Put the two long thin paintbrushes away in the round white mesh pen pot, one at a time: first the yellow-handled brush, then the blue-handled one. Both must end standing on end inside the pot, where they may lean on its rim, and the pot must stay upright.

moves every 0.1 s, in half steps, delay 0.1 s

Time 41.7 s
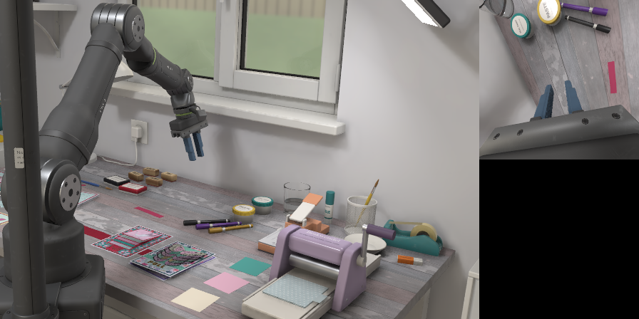C515 R471614681523597504436518425025

R393516549509496524500
R395516551510496523500
R393516549510494523500
R390516549510494523500
R395518548509496522500
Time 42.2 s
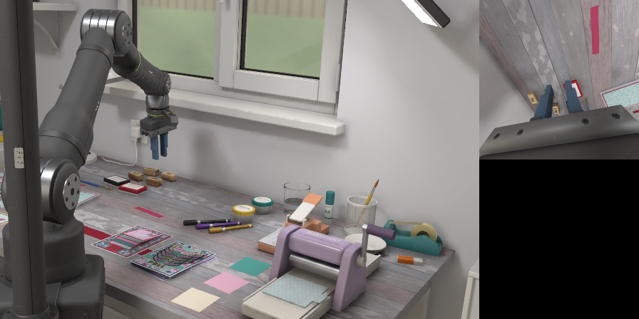C515 R442619695501599513437511423025

R393518549508496523500
R396520549509496522500
R393522549509496522500
R395524548508496520500
R397528548508496517500
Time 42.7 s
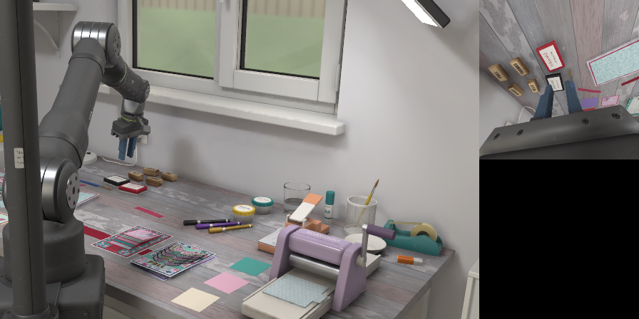C515 R414624708482596520438504421025

R397534548508496517500
R409544540506496516500
R424552535507496513500
R448550523504498510500
R475540512503500506500
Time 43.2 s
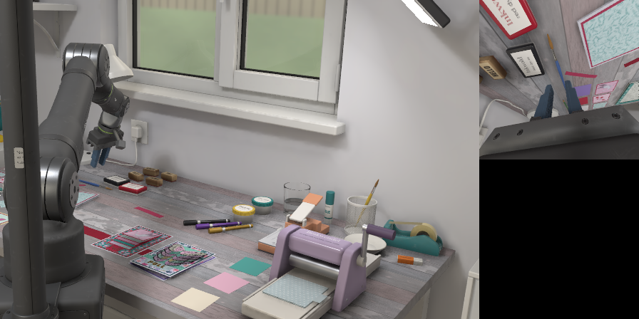C515 R390635719468592524441500419025

R491524505503500503500
R499508501
hold
hold
R500500500
hold
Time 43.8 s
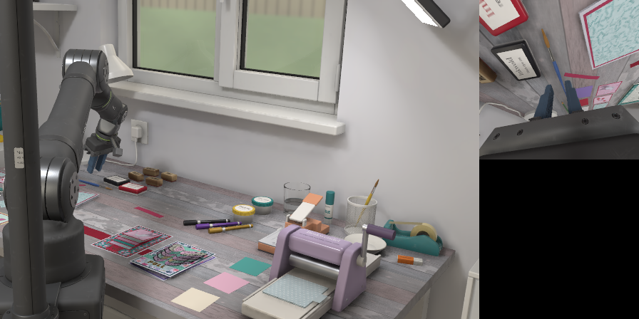C515 R388639720466591525441500419025

R501508499
R503520497
R504534499
R501544499
R501546499
R500536500
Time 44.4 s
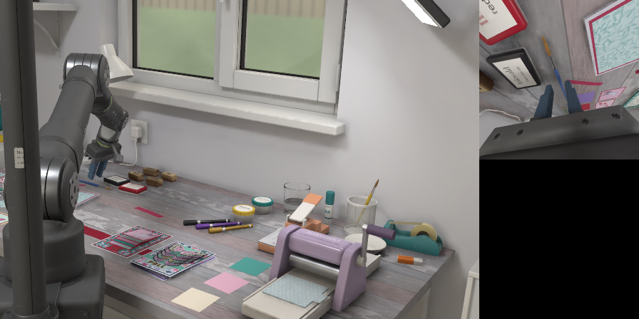C515 R388646719466591525441500419025

R500522500
R500508500
hold
R500500500500500500475
hold
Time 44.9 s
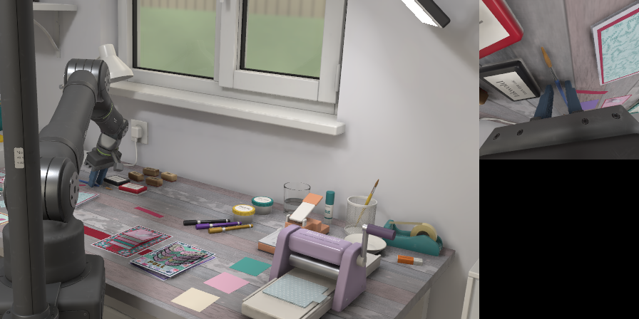C515 R389651719466591525441500419025

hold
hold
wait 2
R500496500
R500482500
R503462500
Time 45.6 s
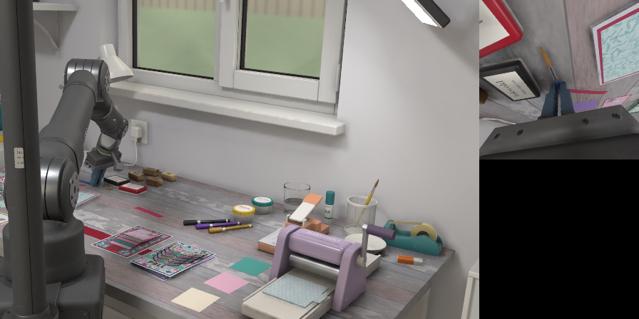C515 R388651719466591525441500419008

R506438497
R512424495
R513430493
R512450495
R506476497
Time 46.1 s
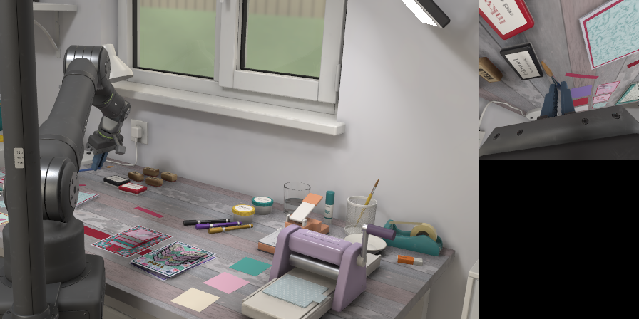C515 R391635718466591525441500419009

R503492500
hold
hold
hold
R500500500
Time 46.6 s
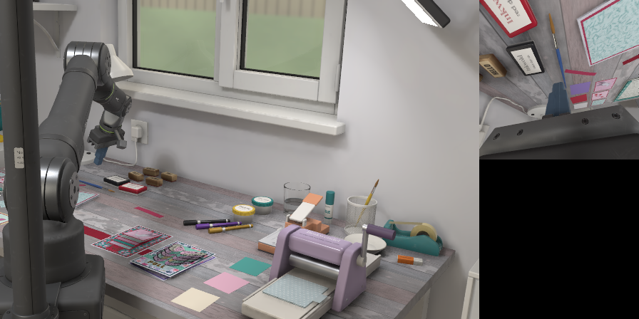C515 R391632718466591525441500419000

hold
hold
R500502500500500500525
R500512494497502497500
R500524489493502493500
R502534487491502487500
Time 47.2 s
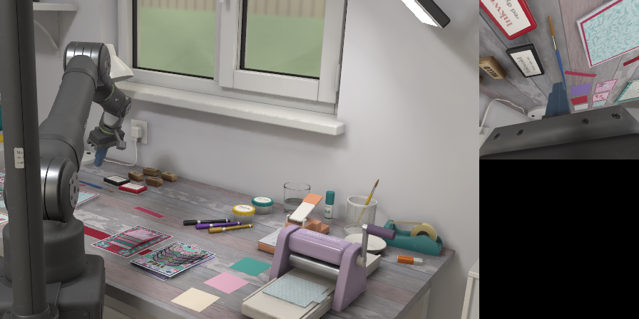C515 R391634717468592524440500420000

R503538486488504484500
R503542486488506484500
R505540490488504484500
R503542494491502487500
R502540496495502491500
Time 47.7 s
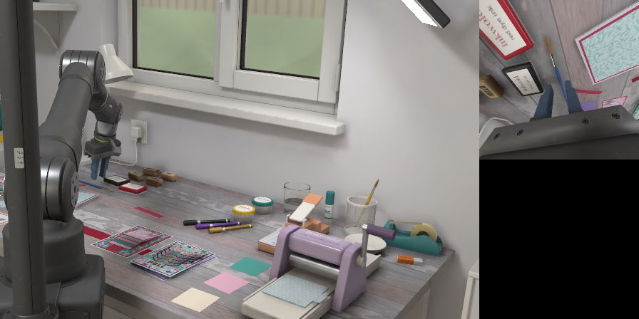C515 R392644714481597515438500422025

R501534499
R500530500
R500518500
hold
hold
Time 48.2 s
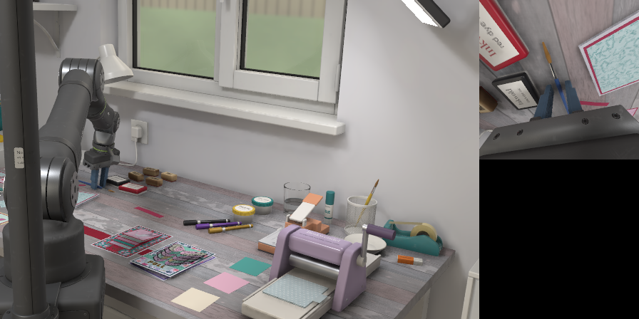C515 R392651714484598513437500422025

R500500500500500500475
hold
hold
hold
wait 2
R501496499
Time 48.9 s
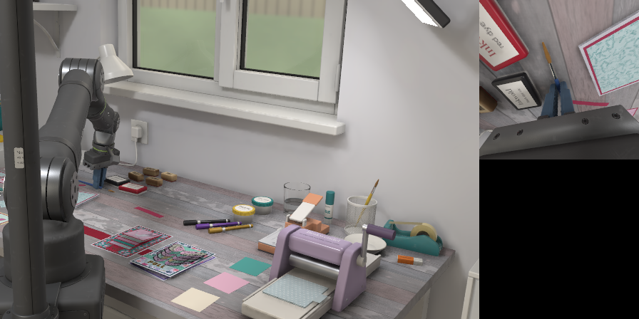C515 R392651714484598513437500422008

R501482499
R503462500
R504436499
R510422496
R512432495
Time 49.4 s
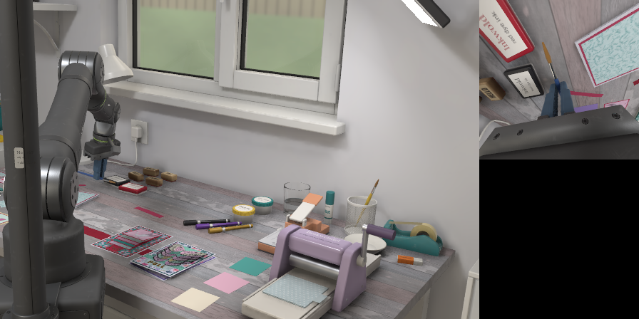C515 R393641714484598514437500422008

R512452495
R506476497
R504492499
hold
hold
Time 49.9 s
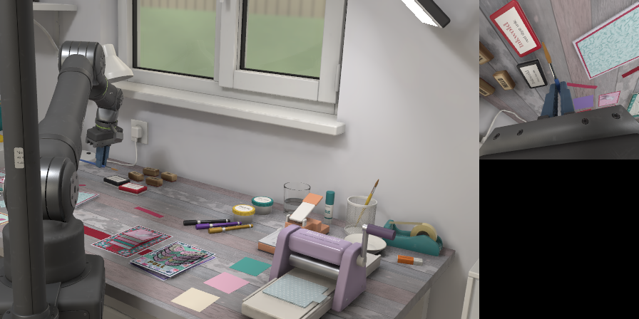C515 R395633713484598513437500422008

R513492493499500499500
R530484486499502496500
R556474475502502493500
R574468468502502490500
R587464458502504487500
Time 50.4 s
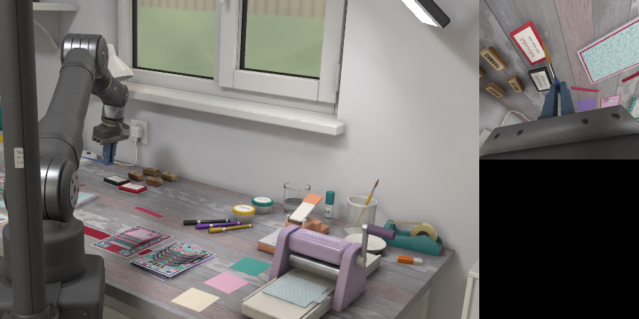C515 R404629709488598514437503423008

R591466457499504484500
R597466455499504484500
R597468455499506484500
R600468455499506482500
R600470455498504480500
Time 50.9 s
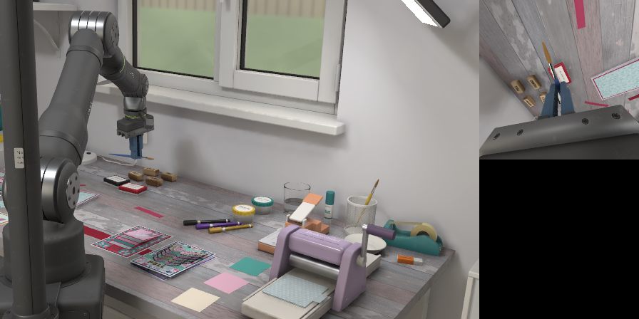C515 R429620697502599515434512426008

R600472455498504480500
R601470453498506480500
R598474453498506480500
R600474452497506479500
R600474452495506477500
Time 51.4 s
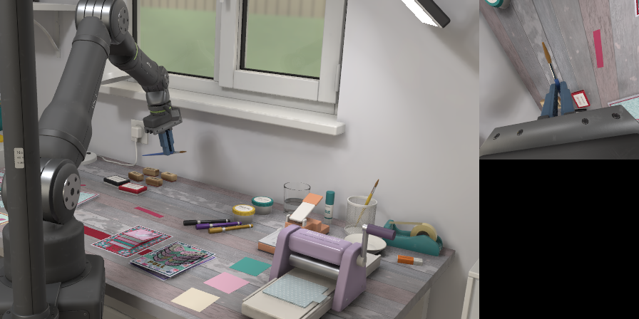C515 R456612684520597513434523428008

R601476453494506479500
R600476455494504479500
R601478450494504479500
R600476452494506479500
R603478452492506477500
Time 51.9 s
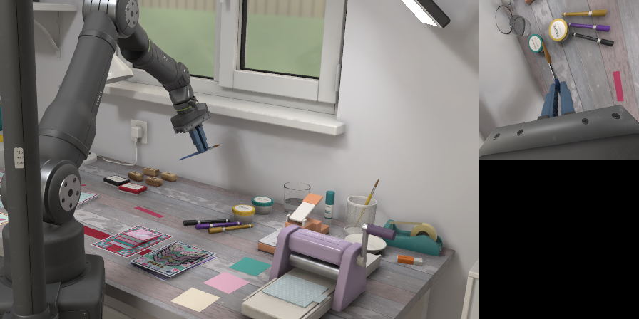C515 R483606671539592507436532430008

R600480452491506478500
R598480450491506478500
R603478449490506480500
R598480450490506480500
R601482450490506480500
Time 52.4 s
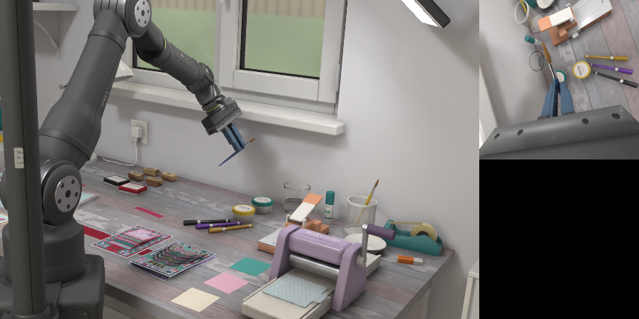C515 R510600658556583497439538430008

R598482450490504480500
R598482450489504483500
R598482450488506484500
R601484450488506484500
R597486452488504484500
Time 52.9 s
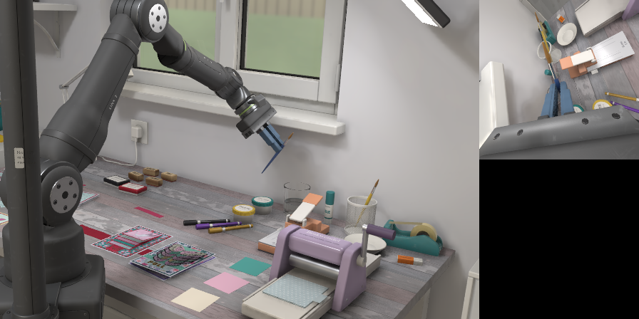C515 R537595644568572485442540429008

R598488450488504484500
R598488450488504484500
R601488450486506485500
R597490452488504487500
R598494450489504488500
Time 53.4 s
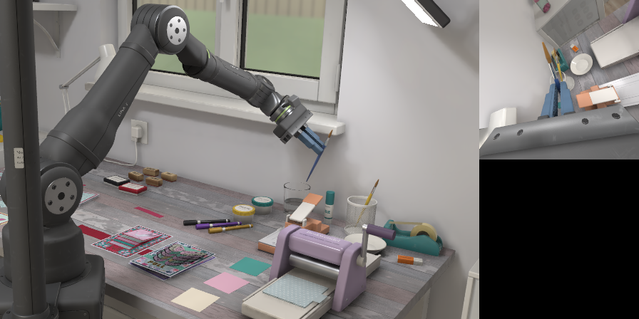C515 R563592631576560475444539427008

R596494450491504490500
R593496453489504491500
R585498457490502493500
R564500469493502493500
R543500479
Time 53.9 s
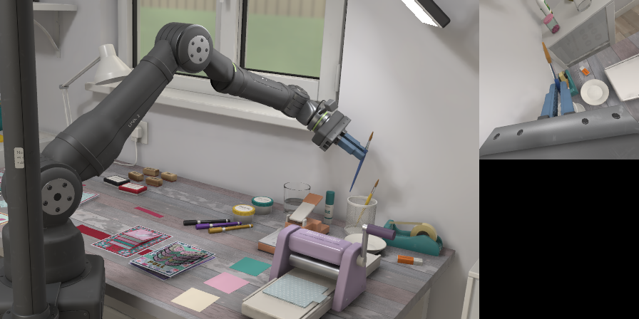C515 R587591618579551467445537425008

R522500488497500497500
hold
R499500501
hold
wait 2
R500514506
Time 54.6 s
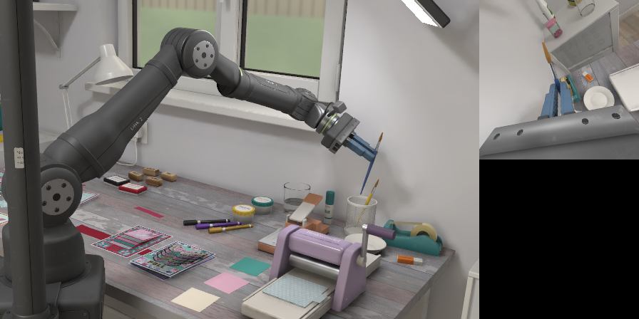C515 R591591616580549466446537425008

R498532510
R496552517
R496562522
R496572525
R498572524
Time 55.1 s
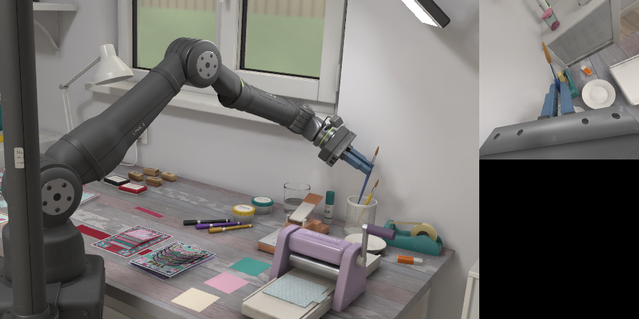C515 R591603620580549466446537425008

R498568521
R496560520
R496546517
R497532511501500501528
R500516506
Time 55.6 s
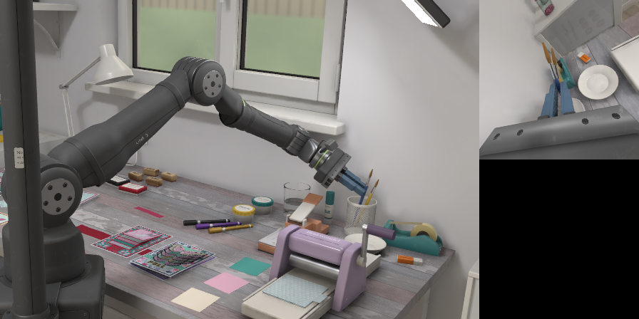C515 R590619625580549466445537425008

hold
hold
hold
hold
R486490505
R468480513
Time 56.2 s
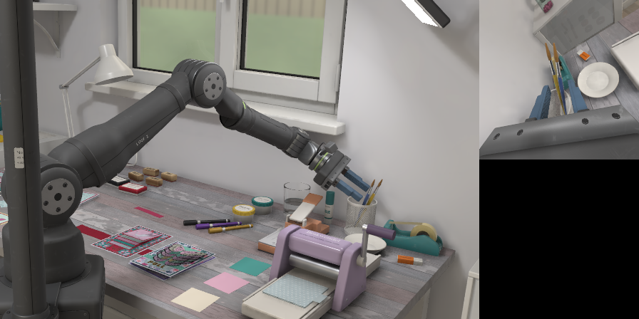C515 R590620626580550466445537425036

R448464523
R434454528500500500518
R425446531
R428446528500500500539
R442454523
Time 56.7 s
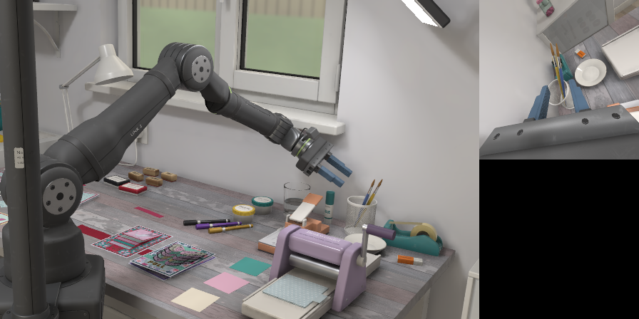C515 R576610631580550467446537425051

R463470515
R483486508
R494496503
hold
hold
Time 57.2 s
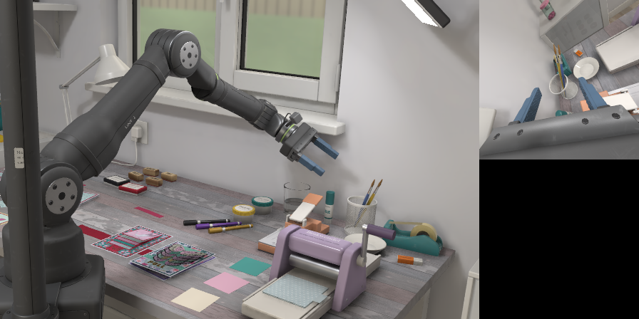C515 R567603635580550467446537425075

hold
hold
hold
hold
hold
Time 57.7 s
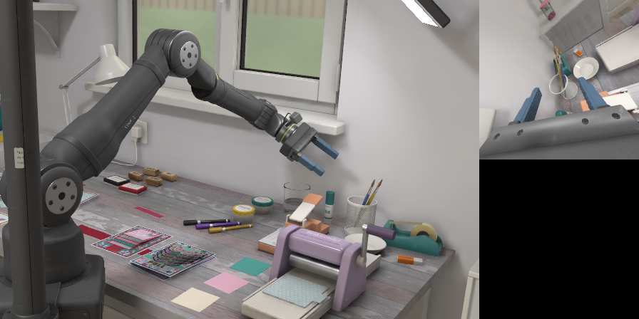C515 R567603635580550467446537425075

hold
hold
hold
hold
hold
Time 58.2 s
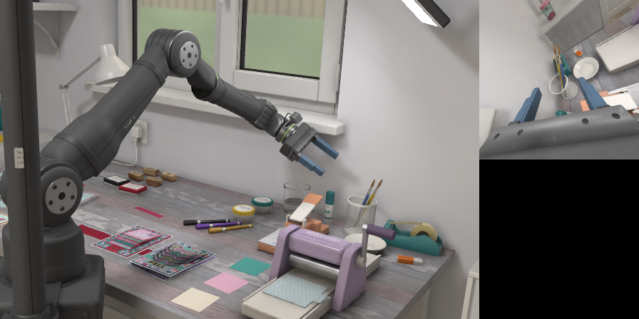C515 R567603635580550467446537425075

done
